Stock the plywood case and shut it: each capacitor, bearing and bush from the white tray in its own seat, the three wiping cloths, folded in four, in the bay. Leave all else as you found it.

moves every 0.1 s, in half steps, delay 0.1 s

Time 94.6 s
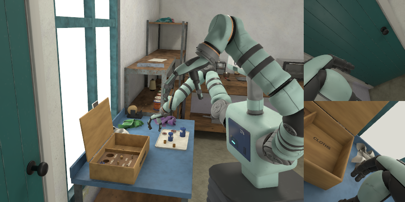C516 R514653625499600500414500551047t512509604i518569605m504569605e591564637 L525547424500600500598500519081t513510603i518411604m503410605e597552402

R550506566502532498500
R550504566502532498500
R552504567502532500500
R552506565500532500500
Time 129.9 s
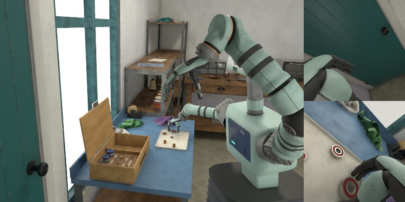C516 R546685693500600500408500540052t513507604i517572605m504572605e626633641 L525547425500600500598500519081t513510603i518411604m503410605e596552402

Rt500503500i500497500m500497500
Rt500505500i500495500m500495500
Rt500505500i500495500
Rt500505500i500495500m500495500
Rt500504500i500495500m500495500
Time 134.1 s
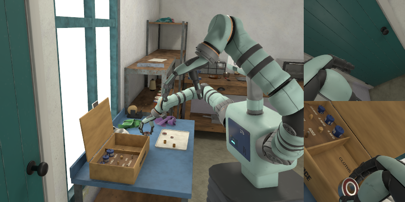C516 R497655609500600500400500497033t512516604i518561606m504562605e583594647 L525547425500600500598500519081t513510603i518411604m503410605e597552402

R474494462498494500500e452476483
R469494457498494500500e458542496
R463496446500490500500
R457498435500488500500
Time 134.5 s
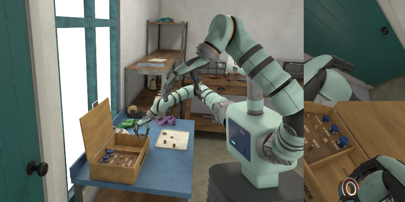C516 R490655599501600500400501491033t512516604i518561606m504562605e573600644 L525547424500600500598500519081t513510603i518411604m503410605e597552402

R453494426498488502500
R450494420498486502500
R450494420500486502500
R447498427500488502500
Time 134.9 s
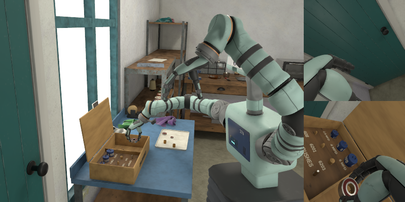C516 R479655583501600500402501481033t512516604i518561606m504562605e558616636 L525547425500600500598500519081t513510603i518411604m503410605e597552402

R442506434500488502500
R449516447500490502500
R460526465498494502500
R476530480498496502500
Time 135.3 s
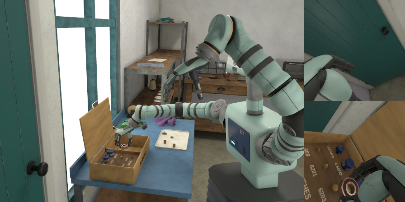C516 R468659571501600500403501474033t512516604i518561606m504562605e546624625 L525547424500600500598500519081t513510603i518411604m503410605e597552402

R490528492
R498518500
hold
R502498502
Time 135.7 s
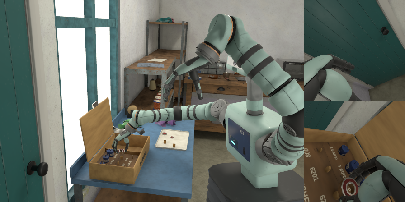C516 R466664569500600500404500473033t512516604i518561606m504562605e545627623 L525547424500600500598500519081t513510603i518411604m503410605e597552402

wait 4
R502496502
hold
hold
hold
R502502502
R502508502
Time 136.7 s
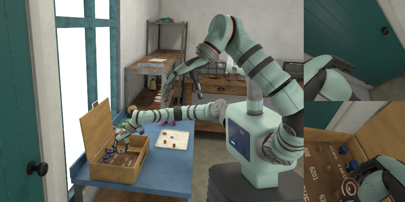C516 R466664570500600500404500473033t512516604i518561606m504562605e546628624 L525547424500600500598500519081t513510603i518411604m503410605e597552402

R502512500
R504514497
R504512499
R502506500
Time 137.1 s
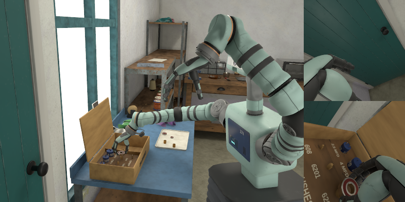C516 R466668570500600500404500473033t512516604i518561606m504562605e546629623 L525547424500600500598500519081t513510603i518411604m503410605e597552402

hold
hold
hold
R502498500
R502502500
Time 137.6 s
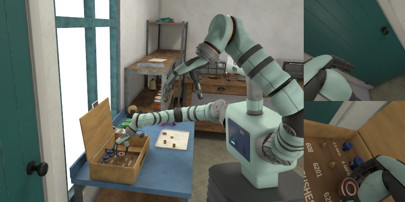C516 R466669570500600500404500473033t512516604i518561606m504562605e546630623 L525547424500600500598500519081t513510603i518411604m503410605e597552402

R502504500502498500500
R502504502
R502504502500500500500
R502506500
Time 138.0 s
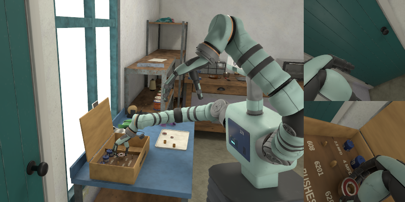C516 R466670570500600500404500472033t512516604i518561606m504562605e546630623 L525547424500600500598500519081t513510603i518411604m503410605e597552402

R502504500
R502504500
R502504500
R502504500
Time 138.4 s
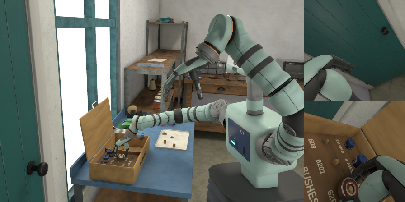C516 R466672570500600500404500473033t512516604i518561606m504562605e547631623 L525547424500600500598500519081t513510603i518411604m503410605e597552402

R502504500
R502504500
R502502500
hold
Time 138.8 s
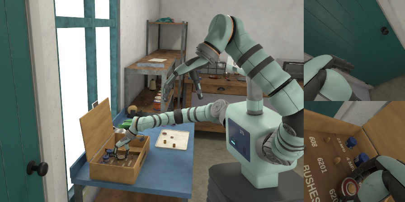C516 R466673570500600500404500473033t512516604i518561606m504562605e547632622 L526547424500600500598500519081t513510603i518411604m503410605e597552402

hold
Rt502512498i500492498m500496499
R502500500t501504500i500497500m500499500
Rt500499500i500501500m500501500
Ri500502500m500502500
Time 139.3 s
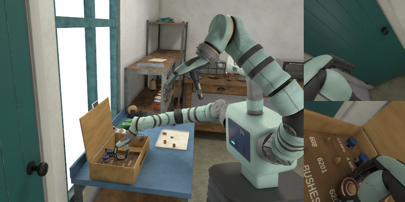C516 R466673570500600500404500473035t513514605i518562606m503562605e547632622 L525547424500600500598500519081t513510603i518411604m503410605e597552402

Rt500498500i500502500m500502500
Rt500498500i500502500m500503500
Rt500497500i500504500m500503500
hold
Rt500499500i499504500
Ri499503500
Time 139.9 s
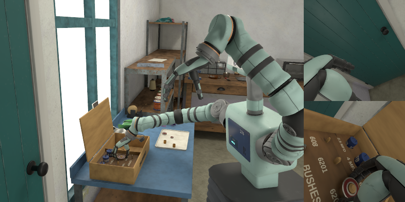C516 R466674570500600500404500473042t513511605i517566605m503566605e547632622 L525547424500600500598500519081t513510603i518411604m503410605e597552402

hold
Ri500502500
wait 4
R502498500
Ri501500500
hold
Ri501499500
hold
R502496500
R502478500
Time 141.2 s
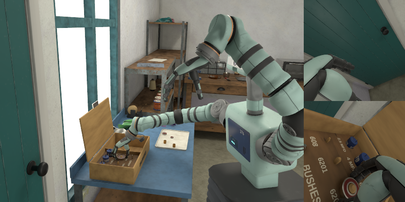C516 R466674570500600500404500473043t513511605i518567605m503566605e547632622 L525547424500600500598500519081t513510603i518411604m503410605e597552402

R505456503i499499500
R515436513i499501500
R527426523500502500500m500501500
R538436537500508500500
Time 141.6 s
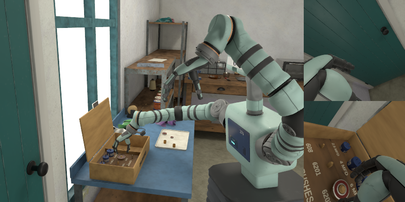C516 R469662572500600500404500473043t513511605i517567605m503567605e548625627 L525547424500600500598500519081t513510603i518411604m503410605e597552402

R542454549500512500500
R544474559500520498500
R544488567500528498500
R544494569500530500500
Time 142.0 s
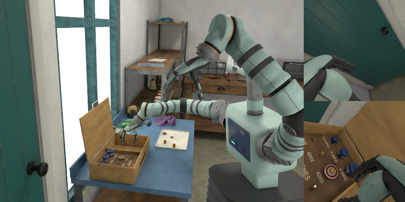C516 R478656585500600500401500488044t513511605i517567605m503567605e558616636 L525547425500600500598500519081t513510603i518411604m503410605e597552402

R545496571500532500500
R545496571502532498500
R545496571502530498500e547446521
R544496569500530500500
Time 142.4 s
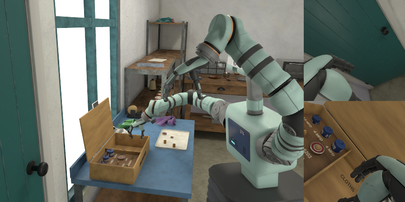C516 R487655601500600500401500511044t513511605i517567605m503567605e570604643 L525547425500600500598500519081t513510603i518411604m503410605e597552402

R545496571500532500500
R547496570502532500500
R546496568502532500500e512354457
R546496566500530498500
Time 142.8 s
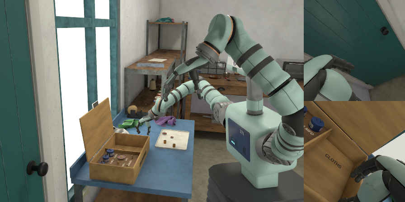C516 R496656616500600500406500535044t513511605i517567605m503567605e576577639 L525547425500600500598500519081t513510603i518411604m503410605e597552402

R546494568500530498500
R544496569500532500500
R540498568502532500500
R537502564502532500500
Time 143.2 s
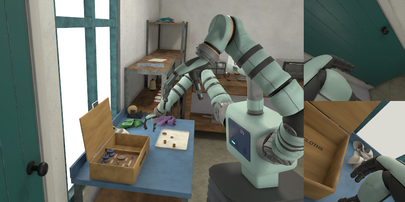C516 R505656631500600500417500556044t513511605i517567605m503567605e579562632 L525547424500600500598500519081t513510603i518411604m503410605e597552402

R532504559502532500500
R529506555502530500500
R529506553500530500500
R527506554500532500500
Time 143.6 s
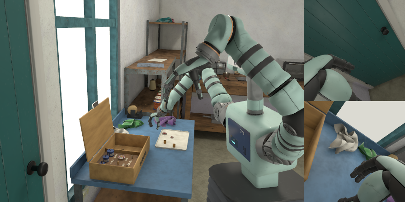C516 R511657644500600500433500574044t513511605i517567605m503567605e579560631 L525547425500600500598500519081t513510603i518411604m503410605e597552402

R527508552502532498500
R529508551502532498500
R529508553500532500500
R527506554500530500500
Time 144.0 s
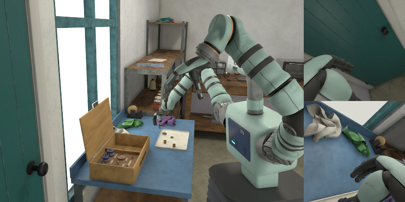C516 R517660656500600499453501588044t513511605i517567605m503567605e579561631 L525547425500600500598500519081t513510603i518411604m503410605e597552402

R527506554502530500500
R527506554502532500500
R529508551500532500500
R529508551500530500500
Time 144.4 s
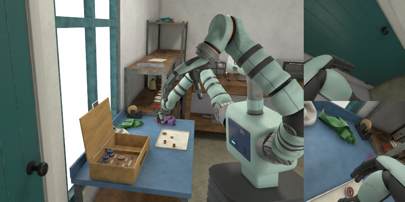C516 R522662668501600499475501597044t513511605i517567605m503567605e578564633 L525547425500600500598500519081t513510603i518411604m503410605e597552402

R527510552502528500500
R526522548502524500500
R523534542502520500500
R517546533
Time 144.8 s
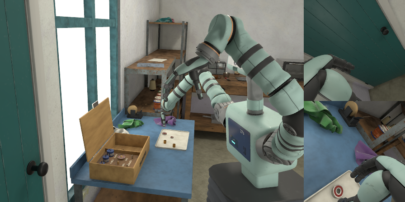C516 R527668678501600499493501600044t513511605i517567605m503567605e578570637 L525547425500600500598500519081t513510603i518411604m503410605e597552402

R513552524500504502500
R509544516
R506530509
R505512503
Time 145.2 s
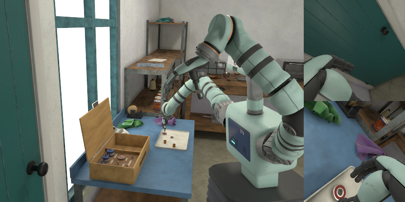C516 R529678683500600499495501600044t513511605i517567605m503567605e578580641 L525547425500600500598500519081t513510603i518411604m503410605e597552402

R504500499
hold
hold
hold
hold
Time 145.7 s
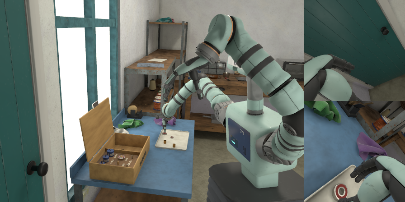C516 R529678683500600499495501600044t513511605i517567605m503567605e578580642 L525547425500600500598500519081t513510603i518411604m503410605e597552402

hold
R502494498
hold
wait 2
R502502500
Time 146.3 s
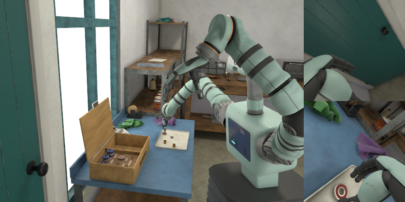C516 R529678683500600499495501600044t513511605i517567605m503567605e578580641 L525547425500600500598500519081t513510603i518411604m503410605e597552402

R502508500
R502512500
R502514500502500500500
R504518499
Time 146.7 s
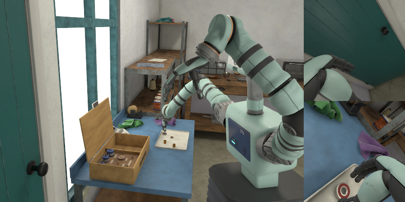C516 R529681683500600500495500600044t513511605i517567605m503567605e579583643 L525547425500600500598500519081t513510603i518411604m503410605e597552402

R502516500
R502512500
R502506500
hold
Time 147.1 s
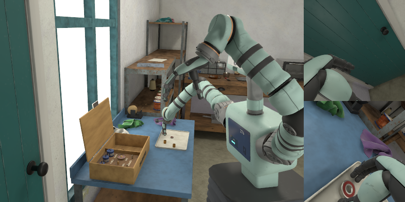C516 R529685683500600500495500600044t513511605i517567605m503567605e579587644 L525547425500600500598500519081t513510603i518411604m503410605e597552402

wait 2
Rt500505500i500495500m500495500
hold
Rt500505500i501495500m500495500
Rt500505500i501495500m500495500
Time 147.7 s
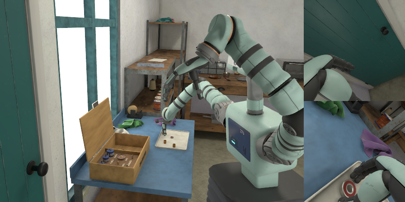C516 R529685683500600500495500600036t513515605i517563605m503563605e579587644 L525547425500600500598500519081t513510603i518411604m503410605e597552402

Rt500504500i500495500m500495500
Rt500504500i500495500m500495500
Rt500504500i500495500m500495500
Rt500500499i500499500m500495500
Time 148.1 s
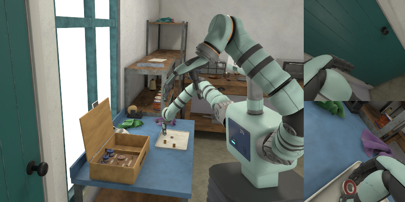C516 R529685683500600500495500600028t513518605i518559606m503558605e579587644 L525547425500600500598500519081t513510603i518411604m503410605e597552402

Rt500504499i500497499m500499500
Rt501511498i499494498m500499499
Rt501518496i499490497m500497498
Rt501518495
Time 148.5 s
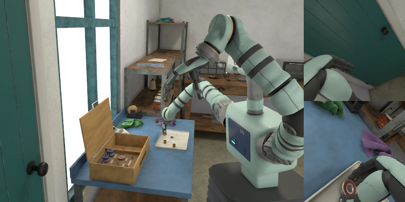C516 R529685683500600500495500600026t513518604i518558605m503557605e579587644 L525547425500600500598500519081t513510603i518411604m503410605e597552402

Ri500489497m500495498
Rt501516496
Ri500488497
hold
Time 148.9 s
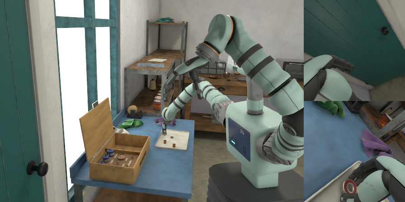C516 R529685683500600500495500600025t513520604i518558605m503557605e579587644 L525547425500600500598500519081t513510603i518411604m503410605e597552402

hold
R501474496t501511498i499492498m501496499
R500450492
R495430483
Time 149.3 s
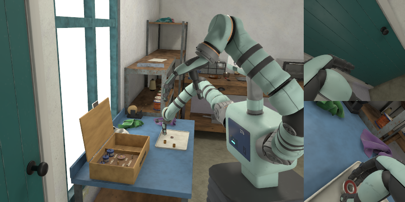C516 R529682683500600500495500600025t513519604i518557605m503557605e579582642 L525547425500600500598500519081t513510603i518411604m503410605e597552402

R488420472500498500500m500497499
R482424461500494500500t501513497
R480436453500490500500t502515497i499491498m500496499
R480456449498482500500t502517496i499490497
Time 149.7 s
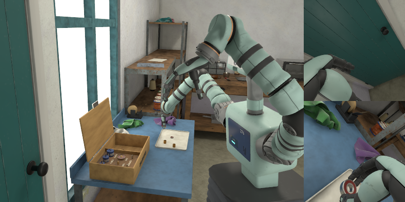C516 R526667676500600501492499600025t512519604i518557605m503557605e578568635 L525547425500600500598500519081t513510603i518411604m503410605e597552402

R477474443498474500500i499489497m500495498
R476482442500470500500
R478486441500468500500
R478486439500468500500
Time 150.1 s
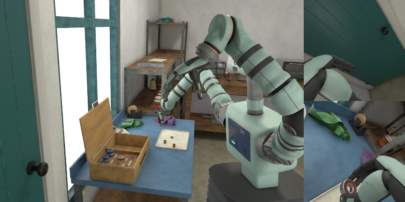C516 R520661664500600501473499596025t513520604i517558605m503557605e578563632 L525547425500600500598500519081t513510603i518411604m503410605e597552402

R478486439498468500500
R478486441498468500500
R476486442500468500500
R476486440500468500500
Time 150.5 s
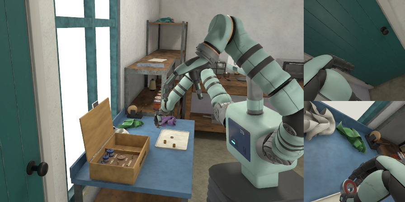C516 R515659650500600500450500587025t513520604i517558605m503556605e579561631 L525547425500600500598500519081t513510603i518411604m503410605e597552402

R478486441498468500500
R478486441498468500500
R478486441500468500500
R478486439500468500500
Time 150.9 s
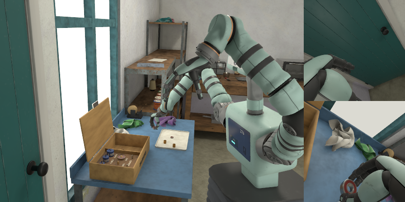C516 R509657637500600500430500572025t513520604i517558605m503556605e579561631 L525547425500600500598500519081t513510603i518411604m503410605e597552402

R473486438498468500500
R470490432498468500500
R466494429500468500500e486542523
R464496430498472502500t500516496
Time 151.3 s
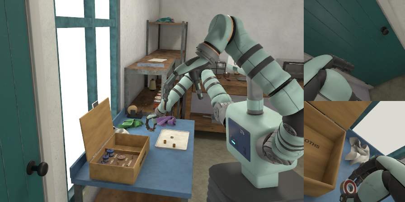C516 R503655623501600501415500553025t513520604i517558605m503556605e577567634 L525547424500600500598500519081t513510603i518411604m503410605e597552402

R465496436498476502500
R465496438498478500500e495692566
R464496434498476500500e472676532
R457498415500470500500
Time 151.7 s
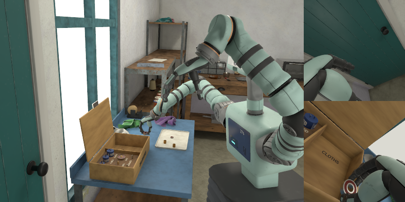C516 R495654608500600500407500536025t512520604i517558605m503557605e574599645 L525547425500600500598500519081t513510603i518411604m503410605e597552402

R454498413500468502500
R456496411500468502500
R457496415500470502500
R457496419498472500500
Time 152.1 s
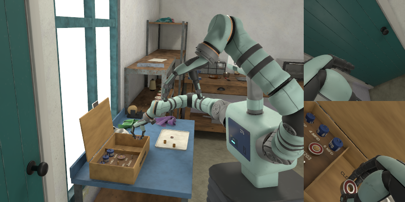C516 R485655589500600501401500513025t512520604i517558605m503557605e560616638 L525547424500600500598500519081t513510603i518411604m503410605e597552402

R459496418498470500500
R457498419498470502500
R456500421498472502500
R456508423498474500500
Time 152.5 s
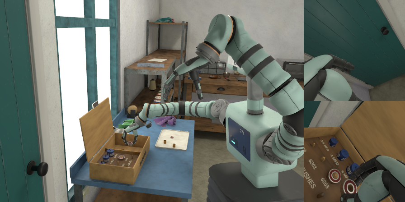C516 R475655571500600500400500490025t512520604i517558605m503557605e547624626 L525547425500600500598500519081t513510603i518411604m503410605e597552402

R455520429498476500500
R460532445500482502500
R473544465500488502500
R486546482
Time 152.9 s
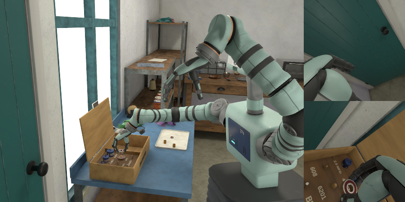C516 R465661557500600501403501474025t512520604i517558605m503557605e539630614 L525547424500600500598500519081t513510603i518411604m503410605e597552402

R497538496
R500524502498500500500
R500510502
hold
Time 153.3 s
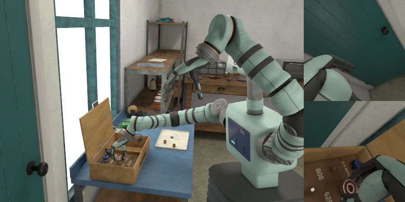C516 R464668555501600500404501473025t512520604i517558605m503557605e540633613 L525547424500600500598500519081t513510603i518411604m503410605e597552402

hold
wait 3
R502498502
hold
R502496502
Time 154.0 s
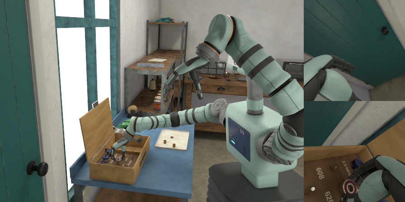C516 R464669556500600500404500473025t512520604i517558605m503557605e540633613 L525547424500600500598500519081t513510603i518411604m503410605e597552402

hold
hold
R502498502500500502500
R500502502
R500504500
